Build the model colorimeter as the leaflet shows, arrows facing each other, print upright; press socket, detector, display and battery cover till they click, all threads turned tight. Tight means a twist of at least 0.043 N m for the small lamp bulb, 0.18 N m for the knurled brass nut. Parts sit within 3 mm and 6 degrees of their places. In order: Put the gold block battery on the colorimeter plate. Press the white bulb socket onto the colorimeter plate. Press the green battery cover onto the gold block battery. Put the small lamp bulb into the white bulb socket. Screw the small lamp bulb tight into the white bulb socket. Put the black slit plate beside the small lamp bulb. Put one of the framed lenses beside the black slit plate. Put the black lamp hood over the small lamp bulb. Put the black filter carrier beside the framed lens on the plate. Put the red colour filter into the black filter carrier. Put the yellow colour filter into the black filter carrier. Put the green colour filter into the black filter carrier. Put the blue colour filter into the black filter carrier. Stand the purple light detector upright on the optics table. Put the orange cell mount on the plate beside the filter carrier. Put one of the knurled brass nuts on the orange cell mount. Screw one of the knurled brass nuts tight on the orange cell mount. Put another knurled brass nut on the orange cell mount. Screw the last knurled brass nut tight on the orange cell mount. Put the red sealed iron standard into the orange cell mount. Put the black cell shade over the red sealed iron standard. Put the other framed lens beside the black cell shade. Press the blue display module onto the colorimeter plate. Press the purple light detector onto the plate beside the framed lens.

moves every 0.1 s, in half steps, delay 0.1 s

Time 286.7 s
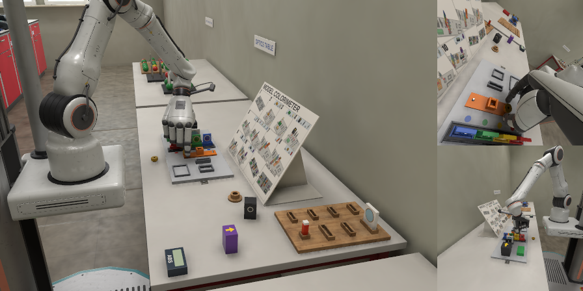C523 R469637559500600500495500400011t509544677i534589678m509563599r486559588l469558580e423504529

Rt494509499i506492499
Rt502509499i499492498
Rt507509499i495491498
Rt508506500i495494499
Rt508505500
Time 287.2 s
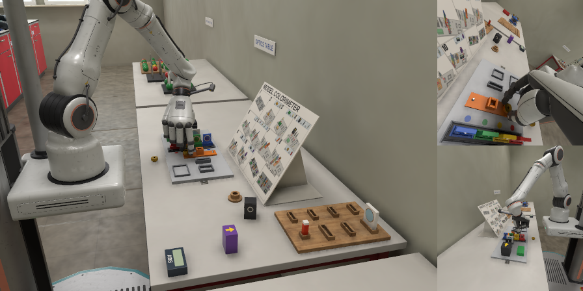C523 R469637559500600500495500400000t505553676i537579677m509563599r486559588l469558580e423504529

Rt508505499i496496498
Rt509504499i495497498
Rt511504499i494497498
Rt512505498i493496498
Rt512506498i493495498
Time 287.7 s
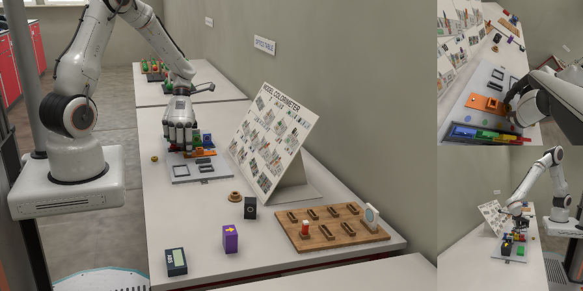C523 R469637559500600500495500400004t510548677i532584678m509563599r486559588l469558580e423504529

Rt511507498i494494498
Rt509508498i495494498
Rt505500499i497501499
Rt503498499i499503499
Rt502496500i500505500
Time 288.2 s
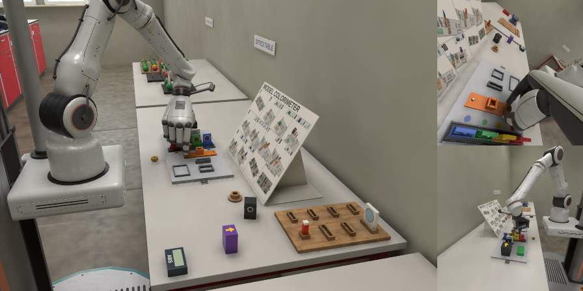C523 R469637559500600500495500400010t520545676i523588677m509563599r486559588l469558580e423504529

Rt499497500i502504500
Rt492500500i508501500
Rt485504500i513496500
Rt484508500i514492500
Rt490509500i509492500
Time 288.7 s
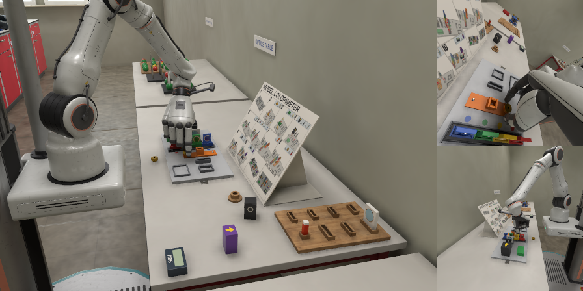C523 R469637559500600500495500400008t506546677i537587677m509563599r486559588l469558580e423504529

Rt499509499i502492499
Rt505509499i496491498
Rt507509499i494491498
Rt508505500i496495499
Ri496496499
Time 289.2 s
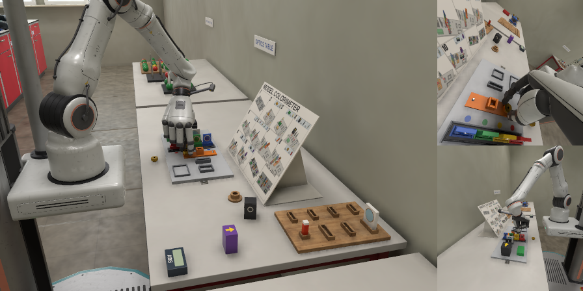C523 R469637559500600500495500400000t505553676i537580677m509563599r486559588l469558580e423504529

Rt509504499i496497498
Rt511504499i495497498
Rt512504498i494497497
Rt513505498i493496498
Rt512506498i493495498
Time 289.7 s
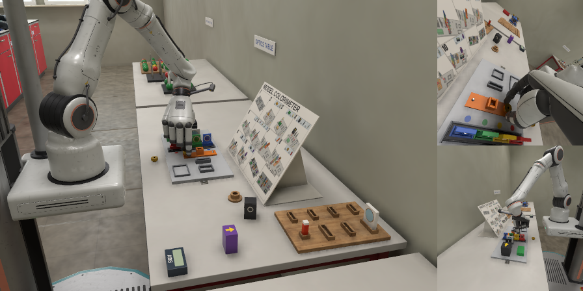C523 R469637559500600500495500400005t511548676i531585677m509563599r486559588l469558580e423504529

Rt511508498i494493498
R500498498
Rt503499500i498502500
Rt501496499i499505500
Rt500496499i500505500
